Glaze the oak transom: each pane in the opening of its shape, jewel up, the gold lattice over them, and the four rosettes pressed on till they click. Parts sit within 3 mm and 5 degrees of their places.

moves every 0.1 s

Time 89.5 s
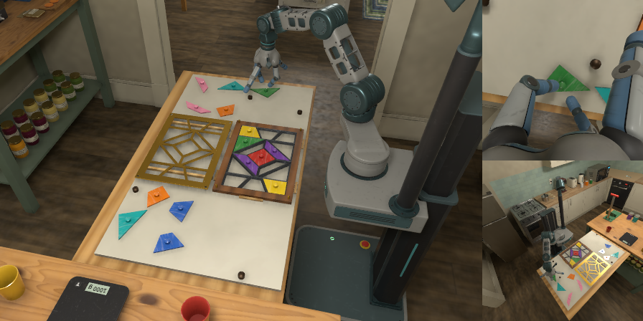C544 R525744622500600500428500570025t500478658i624500639m500522657r376500638e570654572

hold
R500500499
R500504499
R501511500
R501516501e500506504
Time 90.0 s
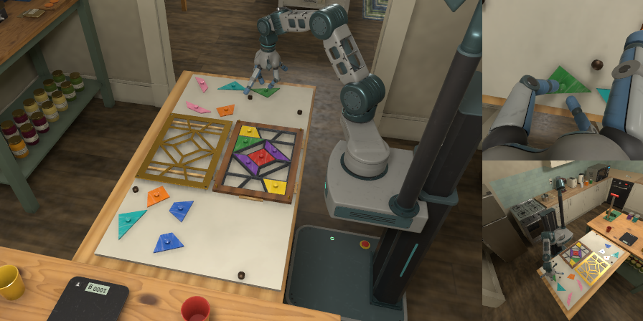C544 R525747622500600500429500570025t500478658i624500639m500522657r376500638e570654572

R500516500e500507504
R500514500
R500511500
R500508499
Rt500499500
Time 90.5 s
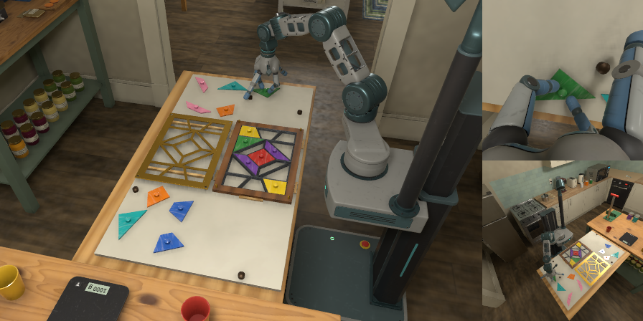C544 R525752622500600500429500570025t500479657i624500639m500522657r376500638e569657574

hold
Rt500504500m500496500
hold
hold
Rt500504501m500496501
R500503500
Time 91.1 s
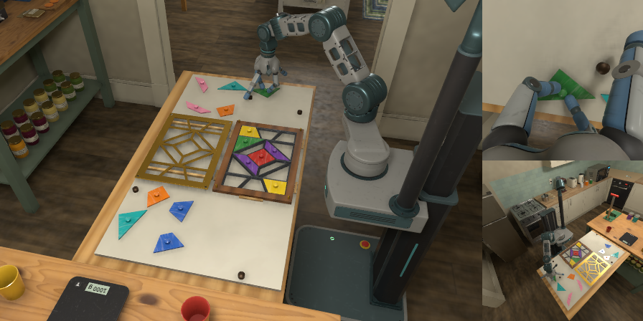C544 R525752622500600500429500570016t500483657i624500639m500518657r376500638e569657574

Rt500499501m500496501
Rt500501499m500498499
Rt500504497i498500501m500494496r502500502
Rt500508496i494500505m500491495r506500505
Ri493500506m500491495r507500506
R500498500i493500505r507500506
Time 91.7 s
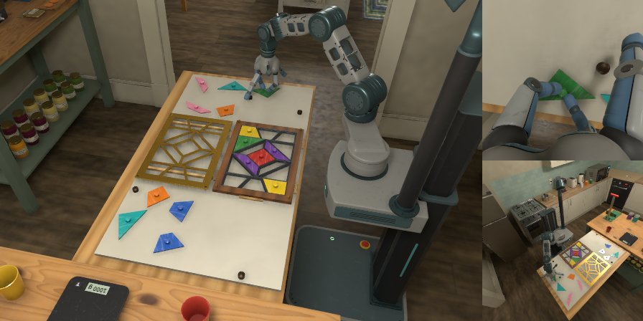C544 R525752622500600500429500570012t500485657i619500642m500515657r381500642e569657574

R500490500i493500505r507500505
R500480493500499500500i493500505r507500505
R501472481500497500500i493500505r507500505
R501475466500496500500i493500505r507500505
R502485454500495499500i493500504r507500505
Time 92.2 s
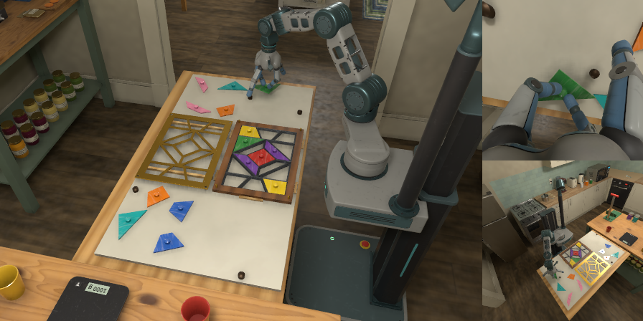C544 R525742614499600500426499567012t500485656i609500650m500516657r390500650e573650567

R503494446500494499500i493500504
R503498444499494500500i493500504r502500501
R503499443499494500500i493500504r498500498
R502500443499494500500e515490476
R502500443499494499500r501500501
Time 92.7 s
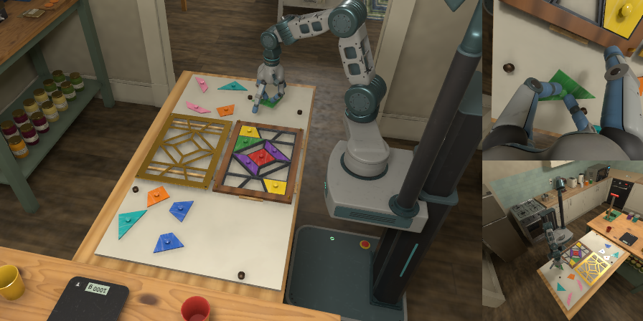C544 R526741585500600501419499559012t500485656i599500655m500516657r393500651e581641552

R503500444499494499500r506500503
R503500444499494500500
R502500443499494500500r501500500
R503499443499494500500r502500501
R502500444499494500500r504500502
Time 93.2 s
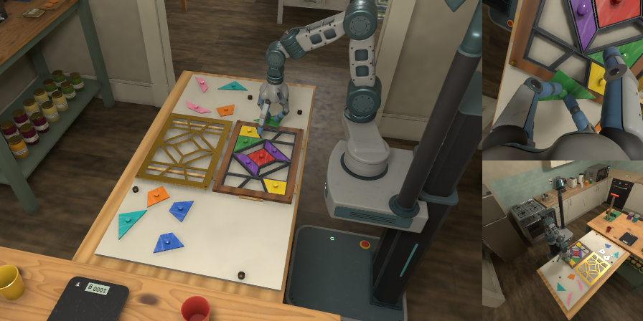C544 R528741555500600501413499550012t500485656i598500656m500516657r398500654e587637541

R502500444499493499500
R503500443499493499500
R503499443499494500500
R503499444499494500500
R502500444499494500500
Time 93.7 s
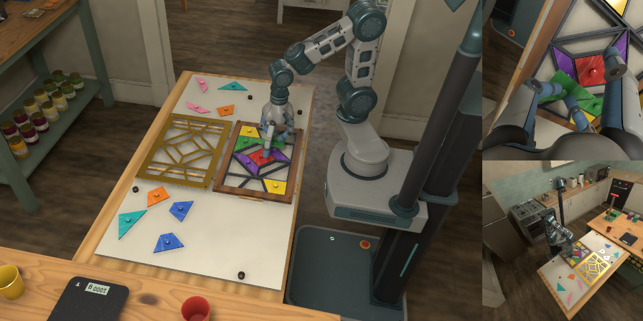C544 R529741526500600500408499540012t500485656i598500656m500516657r402500656e589636537

R502501444500494499500
R502501446500494499500
R502504450499494500500
R502508460499495500500e485503486
R502512475
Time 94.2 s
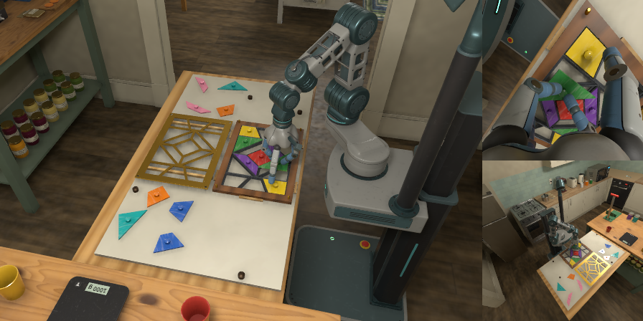C544 R530743499500600501405500530012t500485656i598500656m500516657r402500656e580637531

R502511489499499500500
R499506497
R499501500
hold
hold
